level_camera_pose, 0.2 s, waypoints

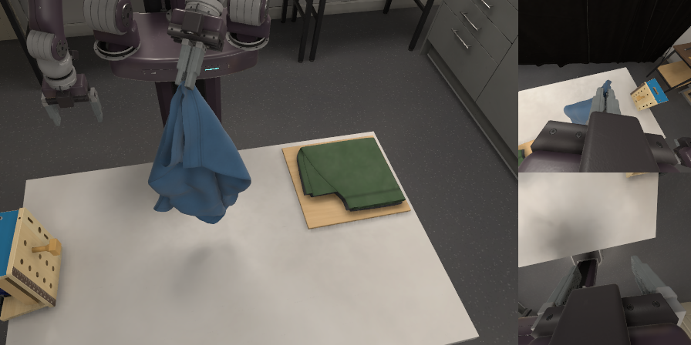R -429 806 760, 0 100 0, -98 0 -18, 94. L -109 522 592, -21 58 -79, -97 0 25, 7. Base. Camera 1139, 4 80 60, 100 -5 0
R393701440500600500402500482094 L473631398479558421403500525007 B500500500

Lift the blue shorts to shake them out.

L473630398479558421403500525007
